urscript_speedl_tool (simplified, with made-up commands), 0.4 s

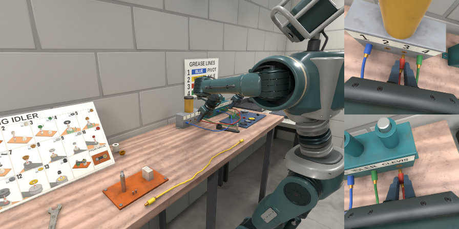R 468 404 1498, -38 85 37, 70 0 71, 13. L 173 403 1209, -41 81 42, 71 0 70, 12. Base. Camera 451, -1 29 96, 100 3 0

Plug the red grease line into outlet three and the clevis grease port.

right: speedl(in_tool([0.048, -0.001, 0.030, 0.00, 0.04, -0.02]), a=5)
right: rq_move(255)
left: speedl(in_tool([0.043, -0.002, 0.032, -0.01, 0.04, 0.01]), a=5)
left: rq_move(255)
set_base([-0.001, 0.000, -0.002])
